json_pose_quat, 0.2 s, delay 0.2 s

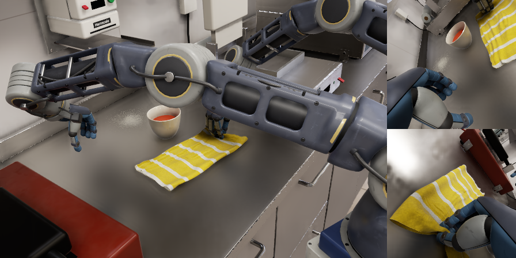R 762 90 13, -1 2 -100, -28 96 3, 0, tips 12 28 105, 18 41 105, 4 41 105, -11 38 102. L 790 459 123, 0 0 -100, -66 75 0, 43, tips 12 -11 104, 18 -67 105, 3 -68 105, -10 -68 102. Camera -10 592 594, 75 -41 -52, -51 -86 -7
{"right": {"position": [0.762, 0.090, 0.013], "rotation": [0.001, 0.139, -0.990, -0.013], "gripper": 0.000, "thumb": [0.012, 0.028, 0.105], "index": [0.018, 0.041, 0.105], "middle": [0.004, 0.041, 0.105], "ring": [-0.011, 0.038, 0.102]}, "left": {"position": [0.790, 0.459, 0.123], "rotation": [0.001, -0.356, 0.935, 0.002], "gripper": 0.043, "thumb": [0.012, -0.011, 0.104], "index": [0.018, -0.067, 0.105], "middle": [0.003, -0.068, 0.105], "ring": [-0.010, -0.068, 0.102]}}

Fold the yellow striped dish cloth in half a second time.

{"right": {"position": [0.761, 0.096, 0.021], "rotation": [0.002, 0.139, -0.990, -0.013], "thumb": [0.014, 0.046, 0.099], "index": [0.017, 0.032, 0.101], "middle": [0.004, 0.037, 0.103], "ring": [-0.010, 0.039, 0.102]}, "left": {"middle": [0.004, -0.067, 0.105]}}
